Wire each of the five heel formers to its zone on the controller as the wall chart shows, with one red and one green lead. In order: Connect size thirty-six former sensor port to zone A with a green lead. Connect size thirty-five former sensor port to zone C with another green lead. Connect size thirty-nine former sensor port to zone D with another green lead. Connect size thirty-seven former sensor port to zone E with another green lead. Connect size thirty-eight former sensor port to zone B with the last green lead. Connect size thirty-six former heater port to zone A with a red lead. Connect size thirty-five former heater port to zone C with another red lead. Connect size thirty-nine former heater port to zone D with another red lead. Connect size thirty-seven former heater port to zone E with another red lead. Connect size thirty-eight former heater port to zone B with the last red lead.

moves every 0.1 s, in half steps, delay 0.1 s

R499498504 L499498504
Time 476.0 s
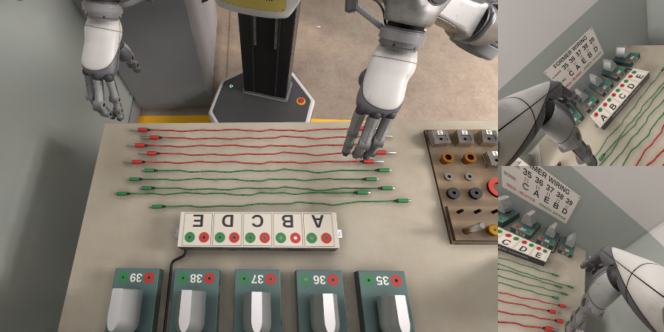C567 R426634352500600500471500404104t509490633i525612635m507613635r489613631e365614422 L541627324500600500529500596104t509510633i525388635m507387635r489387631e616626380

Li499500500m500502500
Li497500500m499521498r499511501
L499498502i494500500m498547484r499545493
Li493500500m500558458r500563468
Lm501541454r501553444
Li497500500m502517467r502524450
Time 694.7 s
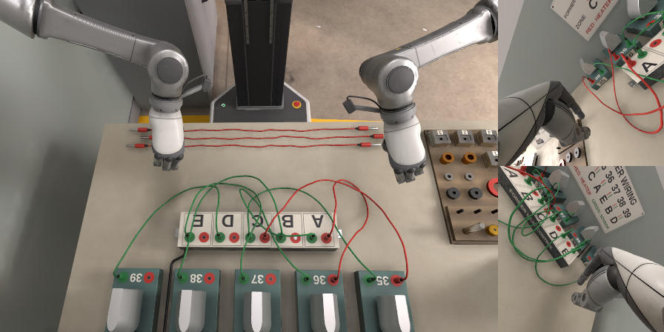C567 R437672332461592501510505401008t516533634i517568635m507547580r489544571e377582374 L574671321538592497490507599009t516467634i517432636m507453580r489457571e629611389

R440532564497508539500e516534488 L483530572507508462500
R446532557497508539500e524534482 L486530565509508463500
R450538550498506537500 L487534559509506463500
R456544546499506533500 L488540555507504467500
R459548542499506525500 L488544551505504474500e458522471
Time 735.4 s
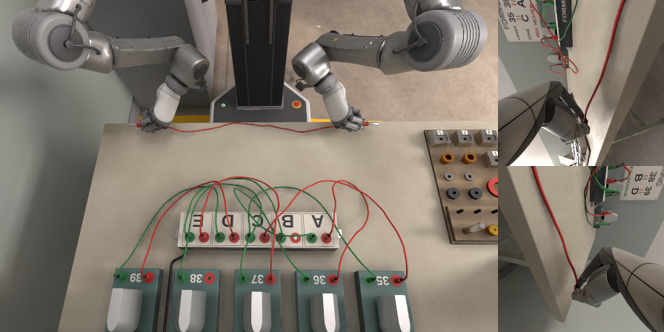C567 R411699371418557501498500400001t516538635i518563636m507547574r489543566e397609365 L569700367582557498503500600001t516463635i518438636m507453575r489457566e579609356

R516458467492508483500t501513496m500500497 L486458477504502516500t503476491m500500497r500499497
R522440452490510478500t501512496i501488496m500500497r500501497e474428495 L479440465504504524500t503476491m500500497r500499497
R527428441486512475500t501512497i502487496m500500497r500501497e471420498 L477430458505506526500t503477491m500500497
R529424434485514473500t501512497m500501497e472422504 L473426451506506529500t503477491m500500497r500499498
R530428432487514473500e477426506 L468428445506506529500t502477491i504524490m500499497e560400517
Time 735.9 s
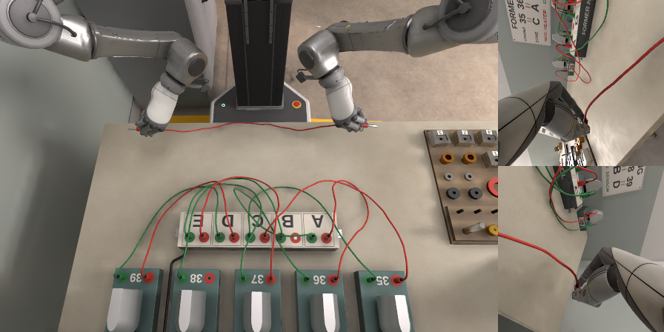C567 R418684357432573502487491401001t516538636i517563636m507548569r489545561e390591365 L562684357568574498508496600000t516462635i517438637m507453570r489455562e588586355

R534436426487512473500t501513496i502488496r500501499e484436504 L465436440506504529500t503477492r500499499
R537446423486510475500e487452502 L466446438504504528500t503477492r500498499
R530460432487512473500e487466509 L470458444504506528500t503477492
R525472441485514471500t501513496i502487496e485480510 L476470452506506531500t503477492
R525480441484514470500t501515495i502485495e487492509 L477478456507506533500
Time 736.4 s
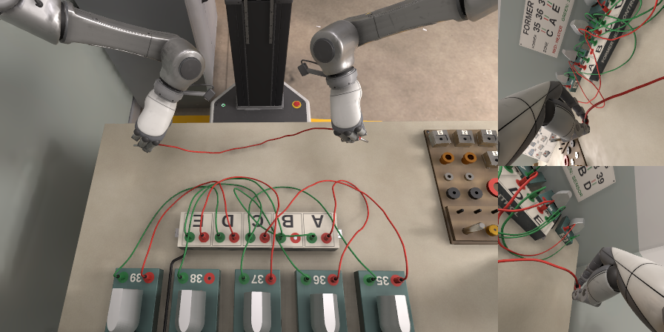C567 R427672337453588500472485405001t516538635i517563636m507548568r489546560e386579367 L552672341546589500514493599000t516462635i522438637m507452568r489453560e601567362

R529482435482514470500t502518494i503483494e494498505 L476482454507506533500
R533486428484512470500t502519493i503481493e496502501 L474486445505506533500
R535488423484512470500t502521492i504479491e503506497 L470488439505506535500
R535490421484514468500t502523491i504477490e508508494 L466490436507506535500
R535490423484514468500t502523492 L466492438507506533500
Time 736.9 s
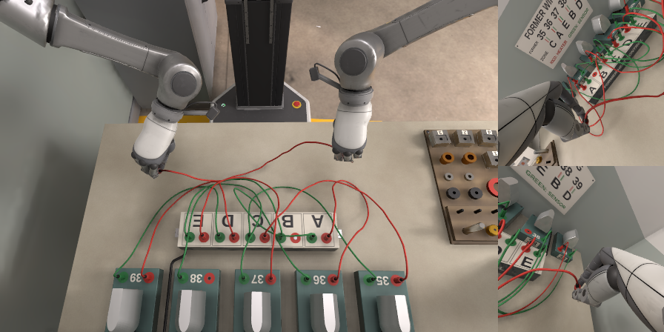C567 R437668316479597491455482413001t516539635i517563636m507548568r489546560e386579367 L543668325517599505522492597000t516461635i522438637m507452568r489453560e610564368

R535490423484514470500t502523491i504478491 L468492439507506533500t506477491
R535490423484514470500t502523491 L468490439505506533500t506477491i500525489
R535490423484514468500t502523491e520522487 L468490437505504533500t507477491
R535492423482514468500t502523491e522522488 L468494437507504533500t507477492i501524490
R537490423482514470500t502523491 L466496438507506533500t507477492i504523491
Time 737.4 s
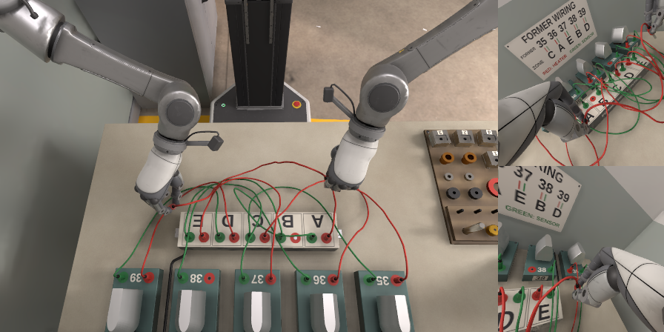C567 R447666295502598480440485421001t517539635i517562636m507548568r489546560e389583365 L533666310490599510529493595001t516462635i517438637m507452568r489453560e611566368

R534492425484514470500t502523491 L466494438507506535500t507477492
R533496428484514470500t502523491 L467496441507504533500t507477492i502524490
R531498434484514470500t502523491e531538488 L470498444505504533500t507478492i497526488
R527512441485512473500t502523491e535542487 L471508448504504528500t508478492i499526489
R524526445486510477500t502523491e539548488 L476522454504502524500t508477491i504523490
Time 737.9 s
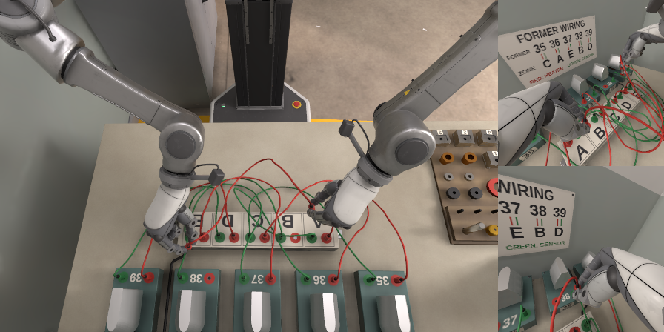C567 R458665272527589463426494433001t517539635i517562636m507548568r489546560e397593362 L522665292459589519537497593001t516462635i517438637m507452568r489453560e601569361

R520546454488508482500t502523491 L481536459502502521500t508477491
R516560465490506485500t502523491 L484548468503502518500t508477491e448556472
R510560478493506488500t502523492 L491550481503502511500t508478492i499525489
R507554491496504493500t502523492e527562506 L496548493500500506500t508478492i498526489
R502544501t502523492e523560509 L498538499t509478492
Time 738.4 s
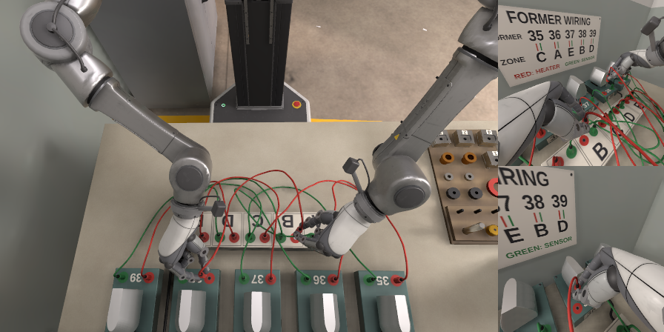C567 R462678262536582456422500438001t516538635i517562636m507548568r489546560e405608361 L518676283448582523540500592000t517461635i520438637m507452568r489453560e590581355

R499534504t502523491 L501528504t510478492i502525490
R499520504t502517494i503484494 L498514506t510477492i504523491
Rt501512497i502489497 L499506504t509477492
Rt501513496 Lt509478492i502525490
Rt502513496 Lt510480492i494527487
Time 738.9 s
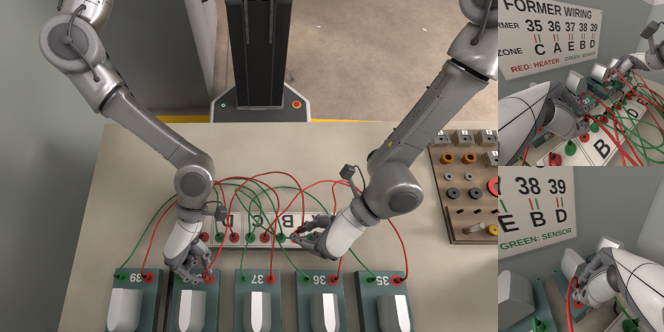C567 R462683262536582455422500438001t516538635i518563636m507548568r489546560e407613363 L518681283448582522539500592000t517459634i530439637m507452568r489453560e590585355

Rt502513496i501488496 Lt509483493i492524489
Lt506488496i497517493
R499496504 L498496506t501488497i501513496
Lt502487496i501513495
Lt502486496i502514496
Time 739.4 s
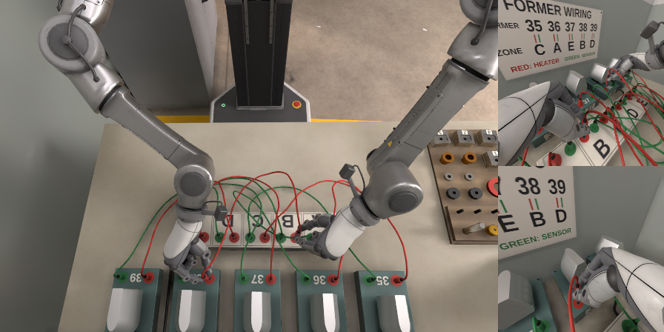C567 R462683263536582455422500438001t517539635i517563636m507548568r489546560e407613363 L518680284448582522539500592002t516463635i518438637m507452568r489453560e590585355

Lt502485496i502515495
Lt502485496
R499498504 Lt502484495
Lt502484495i503516494
R499498504498500501500 Lt502483495
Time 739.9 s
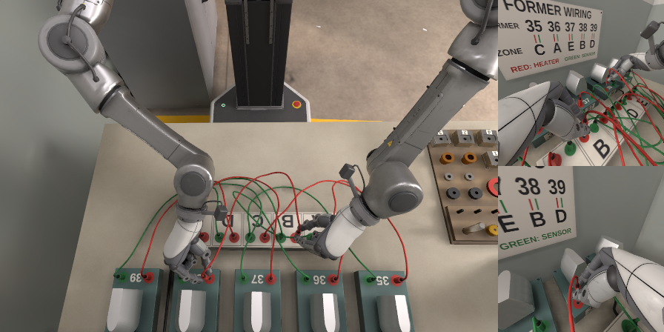C567 R462683263536582455422500438001t517539635i517563636m507548568r489546560e406613363 L518680284448582522539500592002t516463635i517438637m507452568r489453560e590585355

R501500502497500503500 L499500504t502483495i503517494
R503502503496500505500 L499504504t502482494
R503502503496500505500 L499506504t502482494i502518494
R501504504499500504500 L499506504501500498500t502482494
R501506504 L499506504t502482494i502519493
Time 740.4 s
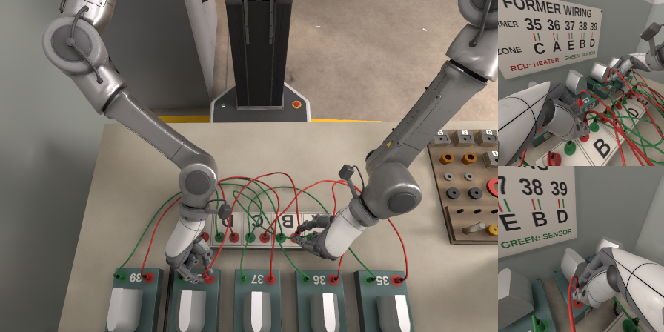C567 R463684263533582453422496438001t517539635i517563636m507548568r489546560e408614363 L518682284448582522539500592001t516462635i518438637m507452568r489453560e590586355

R499508504 L499506504t502481494
R499508502 L499508504t502481494i503520493
R501508502 L499508504t502480493
R499508502 L499508504t503479493i504520492
R499506504 L499508504t503479493i504521492
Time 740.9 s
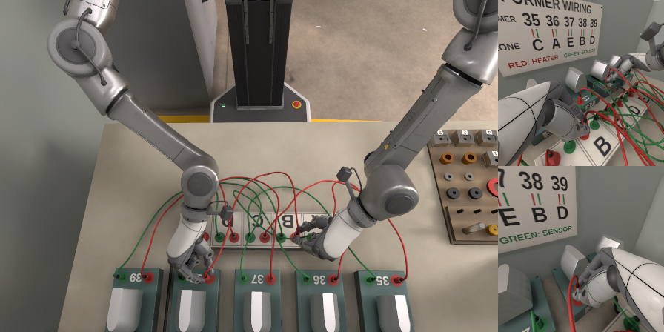C567 R463687263532582453422495438001t517539635i517563636m507548568r489546560e409616363 L518684284448583523539499592001t516463635i517439637m507452568r489453560e588588355

R499506504 L499506504t502478493
L499504504t503478492i502522491
R499502502 Lt503478492
Lt503478492i498522491
Rt502514496i502487496 Lt503477492i491521491
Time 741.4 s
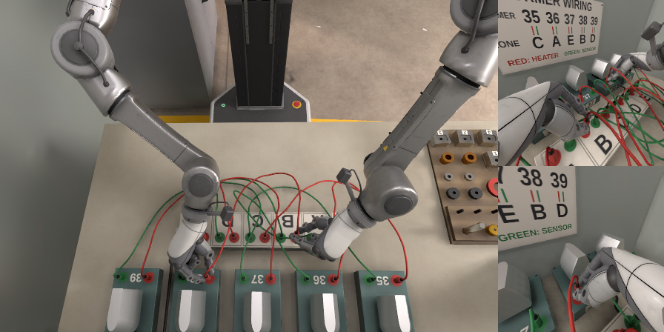C567 R463688263532582453422495438001t517539635i517563636m507548568r489546560e409617363 L518686284448583523539499592000t517461635i532441637m507452568r489453560e588589355

Rt502516495i503485495 Lt503477491i489520491
Rt502518494i503483494 Lt503477492i493523490
Rt502519494i502481493 Lt502478493i502523491
R499498502t502521493i502480492 Lt503477492i503524490
Rt502521493i503479492 Lt503476491i503524490
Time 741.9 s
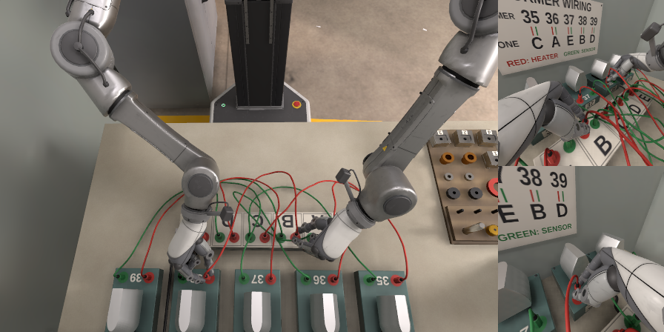C567 R463688263532582453422495438000t517539635i517563636m507548568r489546560e409617363 L518685284448583523539500592001t516462636i517439637m507452568r489453560e588589355

Rt502521492 Lt503475491i505525490
Rt502518494i503483494 Lt503474491
Rt502517494i503484494 Lt503474491
Rt501512496i502488496 Lt503474491
Rt501510497i501490497m500500501r500500501 L501500504t503478492i504521492m500500501r500501501
Rt500503498i500496498m500500502r500498505 L505500506t501489496i502509496m500502504r500502505
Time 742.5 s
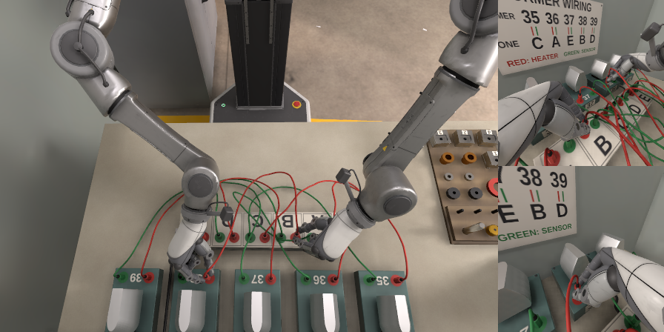C567 R463688263532582453422495438001t517539635i517564636m507548568r489546560e409617363 L518685284448583522539500592001t516463636i517439637m507452568r489453560e588589355

R501496502t500497499i500502499m500499507r500497508 L505498506t500501498i500497498m500503508r500501507
R501492502t499495499i499504499m499499511r500499506 L501494504t499504499i498493499m500499509r500502510
R500488500t499495500i499504500r500499508 L496488505t499505499i498494499m500499508
R500488500r500500507 L496482505i498495500
R500488500t500499500i500501500m500500502r500500506 L496482505t500501500i498497499
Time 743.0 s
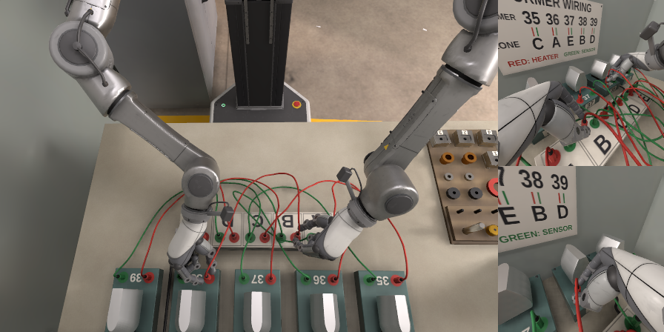C567 R463687263532582453422495438008t516533634i516568636m506547579r489543570e409617363 L518684284448583523539499592008t516467634i517432635m507453579r489456571e589588355

R498490499 L496486505i499500500
R498492499 L497492503i500501500
hold
Rr499500499
hold
Rr500500498
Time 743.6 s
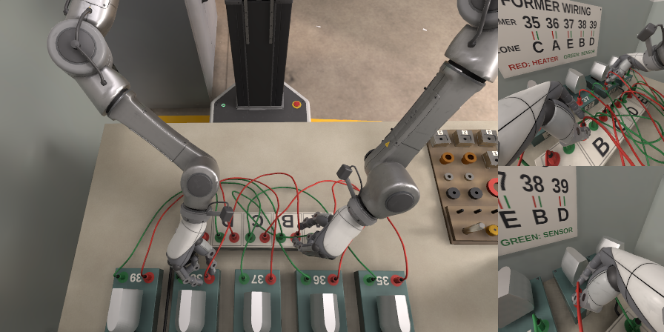C567 R463685262532582453422495438008t516533634i517568635m507547580r489543573e409616363 L518682284448583523539499592009t516467634i516432635m507453580r489456572e589586355

R499498504t500503500i500496500 Lt500496500i500503500
R498496506t501504500i501495500 L501498504t501495500i501504500
Rt501504500i501495500r500500499 L503498503t501495500i501505500
Rt501504500i501495500 Lt501496500i501505500
Rt501504500i500495500 Lt501496500i500505500
Ri500495500 Lt501496500i500505500
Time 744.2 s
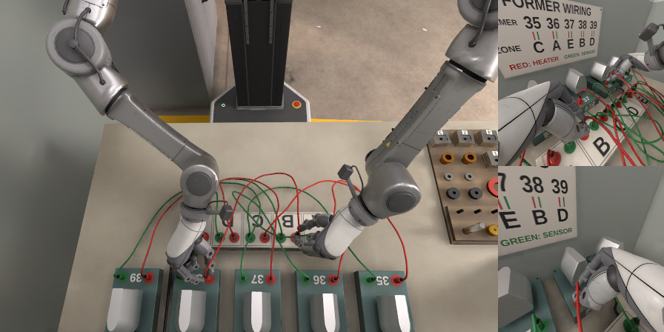C567 R463685263532582453422495438000t517538634i518562636m507547580r489543571e408616363 L518682284448583523539500592000t517461634i517437636m507453580r489456572e590586355

R499500502t500499500 L499500504t500498500i500506500
R499502502t501505499i501494498m500500499r500500499 L497504503t500501500i501507500
R498506499t501509498i502491497m500500496r500500497 L495508503i501508499
R498508499t501509498i501492497r500500497 L497510503t501496499i501505498
R499512502t501508498m500500497r500500497 L499512504t501491498i501508497m500500499r500500499
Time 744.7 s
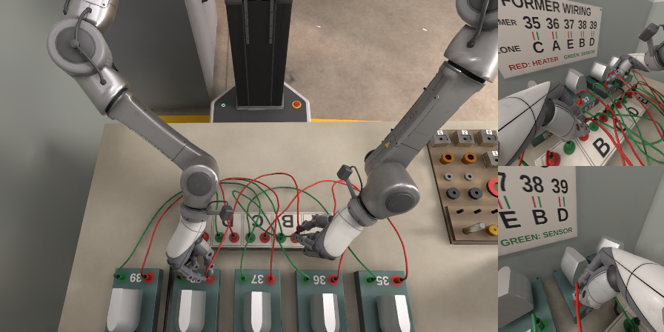C567 R463686262532582453422495438000t517540634i518559636m507547578r489543569e409616363 L517683284448583522539500592000t516463635i518442636m507453580r489456572e589587355

R499514504t501509497i501491497m500500497r500500497e513506498 L499512504t502486496i502513495m500500496r500500497
R498516501t501508498i502492498m500500497r500500497 L499514504t502484495i503517494
R500512500t501509497i502491497m500500497r500501498 L499514504t502485495m500500497r500500497
R499514502t501510497i502489496m500500497r500501498 L501514504t501485495m500500497r500500497
R499518502t501508498i501491497r500501499 L501516504t501485495m500500497r500500497
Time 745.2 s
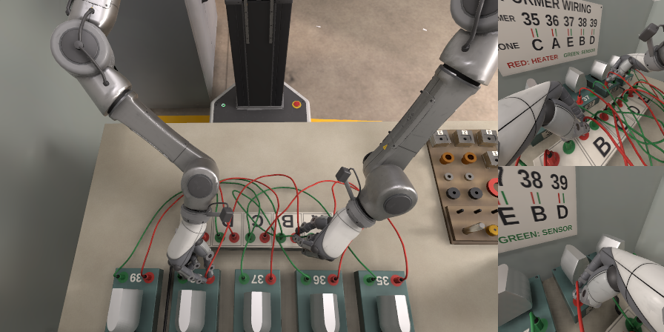C567 R463687262532582453422495438000t517540634i518559636m507547574r489543565e410617363 L517684284448582522539500592000t517460635i519443636m507453576r489456569e588589355

R499520502t501508498r500501499 L499520504t501485495m500500497r500500497
R499524502 L499522504t501486495m500500497r500500497
R499526502e512530508 L499522502t501486495m500500497r500499497
R498528501t501507498m500500501r500500501e514538508 L499522502t501486495m500500497r500499497
R498524499 L499520504t501486495m500500497r500499497
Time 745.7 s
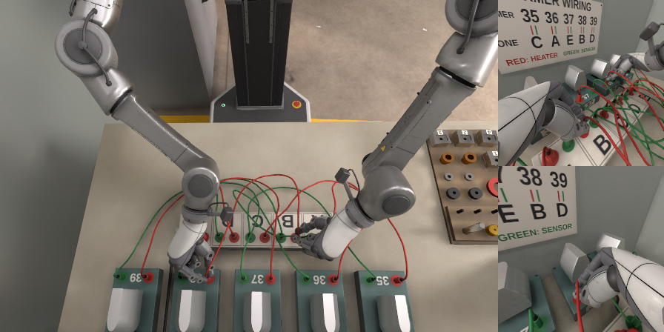C567 R463690262533582453422495438000t517541634i518559636m507547572r489545564e411621364 L517687284448582522539500592000t517459634i519443636m507453571r489456563e587592355

R499522502 L501520504t502485495m500499498r500499498
R499520502 Lt502485495
L501520504t502485495m500499499r500499499
Lt502486495
Lt502485495
Rt501507498 Lt502486496
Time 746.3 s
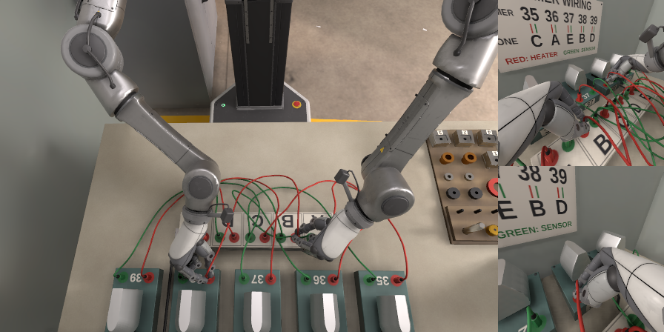C567 R463691262533582453422495438000t517541634i518559636m507547573r489545564e412622365 L517687284448582522539500592000t517460634i520443636m507451568r489454560e586592355

R499518502t500504499i500495498m500500501r500500501 L501518504t501490497i500510496m500500501r500500501
R499514502t498493500i498507500m500500504r500499504 L501514504t499503499i498495499m500501506r500502505
R499512502500500500500t497481500i498520500m500500506r500499506 L501510504500500500500t497517500i497479500m500502509r500502509
R499508502t496478500i498523499m500500502r500499506 L501506504t497521500i498475500m500500507r500500508
R499494502t497483500i499519499m500500502r500500504 L501498504t497521500i498472500m500500503r500501506
R498484506498500501500t499493500i500508500m500500503r500500503 L498486506t498509499i499489499m500500502
R494472513i500501500 L507472506t500502500i500498500m500501504
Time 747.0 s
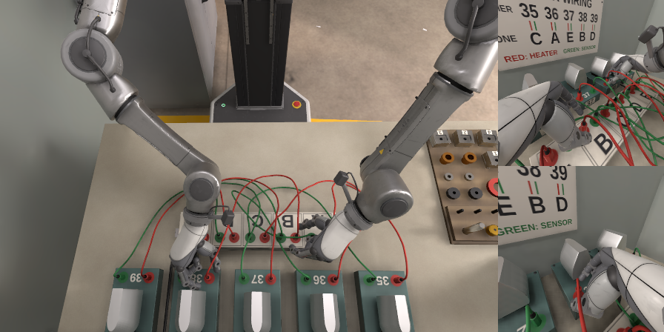C567 R463692262532582453422495438028t514520634i516582635m507547577r489543571e411622365 L517689283448582522539500592028t514479634i517419636m507452576r489455570e588592355

R488456521i500499500 L519452499
R482438528502498501500e456460500 L530434504500498500500
R475424535501496502500r500500499e446446501 L539420517499494496500i500501500
R471414542503492505500e438440507 L546418536500488494500
R470410547506488508500e437436511 L549420556500486492500
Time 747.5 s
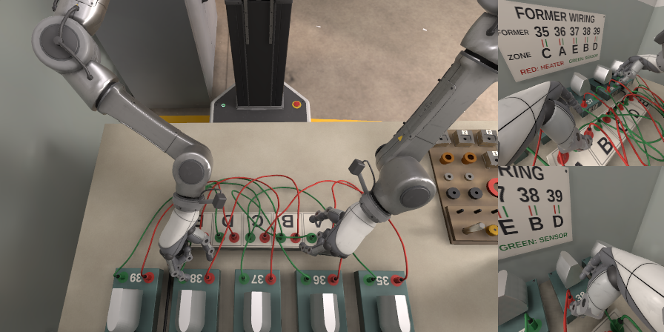C567 R458676269532582453423493436031t513518634i516583635m507547580r489543572e396611367 L525672285449584520536500593030t513481634i517417635m507453580r489457571e601577361

R466416553508484509500r500500499e435432517 L549432570499484489500
R459428557507482510500e435434525 L551444577499480487500
R456442558509482513500e437440532 L551454577499480487500
R456454558509482511500e445448532 L548462572499484487500
R458464552507484510500e448452535 L542470564501486490500
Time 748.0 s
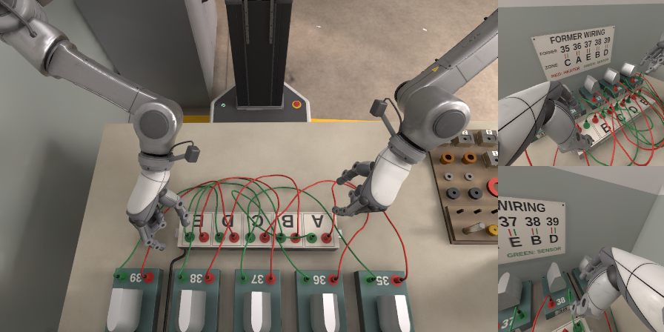C567 R448657284530588463434490425031t513518634i516583635m507547580r489543571e378594374 L540656303456589509518499598030t513481634i516417635m507453580r489457571e627574382

R461468547506486508500e458458532 L536474554502488492500
R469474541506488508500 L532480547502490494500
R475480535506490508500 L526484539502490494500
R485486523503492505500 L518490526501494496500
R493494509502496501500 L507496512
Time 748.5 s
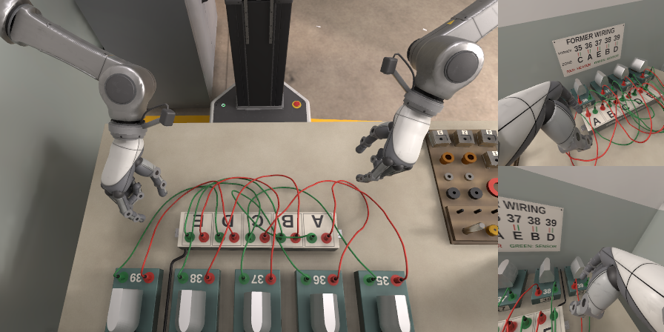C567 R439650295526592470444489418031t513518634i516583635m507547580r489543571e369585382 L549649315461592505507498600030t513481634i516417635m507453580r489457571e635570392

R498498501
L498500501
hold
hold
hold
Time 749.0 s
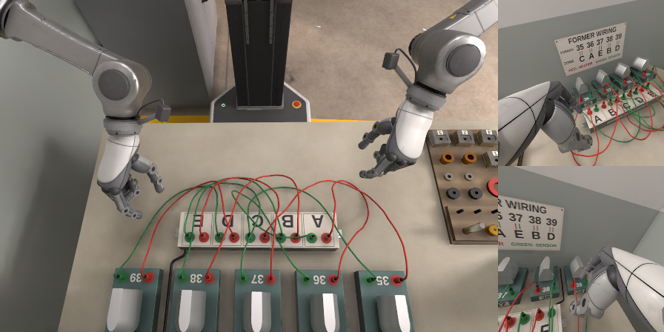C567 R439650296527592471445490417031t513518634i516583635m507547580r489543571e368585382 L549649316461592505507498600030t513481634i516417635m507453580r489457571e635570393

hold
hold
R499500502
hold
hold
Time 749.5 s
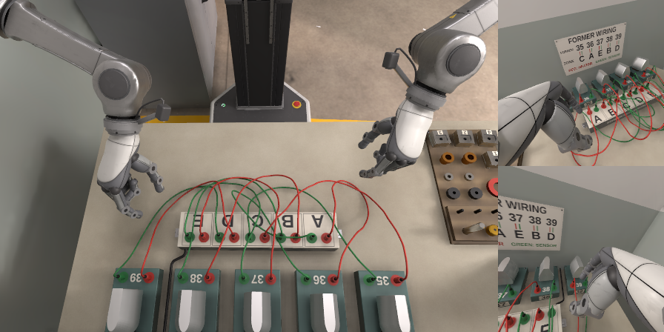C567 R439650296527592471445490417031t513518634i516583635m507547580r489543571e368585382 L549649316461592505507498600030t513481634i516417635m507453580r489457571e635570392

hold
hold
hold
hold
hold
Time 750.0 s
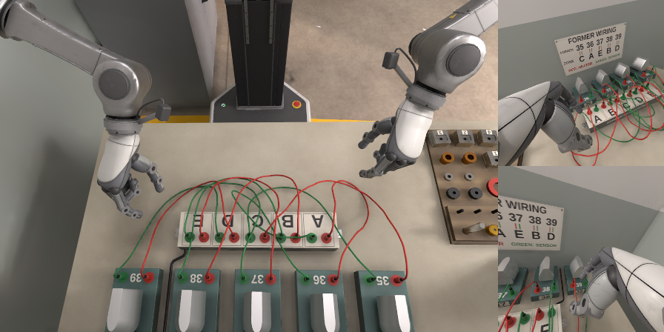C567 R439650296527592471445490417031t513518634i516583635m507547580r489543571e368585382 L549649316461592505507498600030t513481634i516417635m507453580r489457571e635570392

done
